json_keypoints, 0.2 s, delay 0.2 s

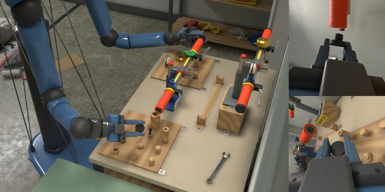R 598 -332 122, 74 61 -27, 22 -61 -77, 32. L 637 296 171, 84 -35 42, 49 14 -86, 32. Base. Camera 1016 -1218 1088, -32 70 -64, 91 40 -1
{"right": {"points": [508.7, -405.6, 155.0, 592.2, -316.5, 142.3, 603.5, -347.8, 102.7]}, "left": {"points": [536.2, 338.0, 121.1, 649.5, 300.0, 149.1, 624.1, 292.8, 193.9]}, "base": [0.0, 0.0, 0.000]}

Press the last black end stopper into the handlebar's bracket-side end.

{"right": {"points": [559.4, -399.8, 167.2, 636.6, -307.5, 169.4, 638.0, -310.4, 149.6]}, "left": {"points": [536.3, 338.0, 121.0, 641.8, 297.8, 162.8, 632.0, 295.1, 180.1]}, "base": [-0.1, -0.1, 0.000]}
